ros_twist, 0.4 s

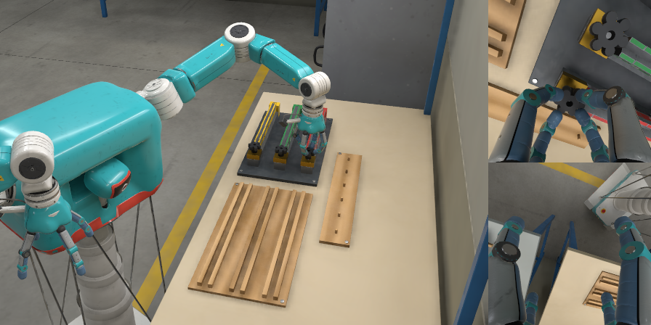R 375 -294 1145, 0 0 -100, 0 100 0, 126, tips 0 -73 123, 72 0 123, 0 72 123, -72 0 123. L 376 559 951, -1 0 -100, -99 -14 1, 28, tips 0 19 121, 19 0 123, 0 -22 122, -18 0 123. Base. Camera 1140 -657 1871, -53 63 -56, 77 64 0

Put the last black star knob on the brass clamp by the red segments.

right_twist: {linear: {x: 0.000, y: 0.000, z: 0.000}, angular: {x: 0.00, y: 0.00, z: 0.00}}
right_gripper: {position: 0.126}
right_thumb: {thumb_x: 0.000, thumb_y: 0.000, thumb_z: 0.000}
right_index: {index_x: 0.000, index_y: 0.000, index_z: 0.000}
right_middle: {middle_x: 0.000, middle_y: 0.000, middle_z: 0.000}
right_ring: {ring_x: 0.000, ring_y: 0.000, ring_z: 0.000}
left_twist: {linear: {x: 0.002, y: 0.000, z: 0.003}, angular: {x: 0.01, y: 0.00, z: 0.06}}
left_gripper: {position: 0.013}
left_thumb: {thumb_x: 0.000, thumb_y: 0.039, thumb_z: 0.024}
left_index: {index_x: 0.052, index_y: 0.000, index_z: 0.048}
left_middle: {middle_x: 0.000, middle_y: -0.047, middle_z: 0.043}
left_ring: {ring_x: -0.050, ring_y: 0.000, ring_z: 0.045}
cmd_vel: {linear: {x: 0.000, y: 0.000}, angular: {z: 0.000}}
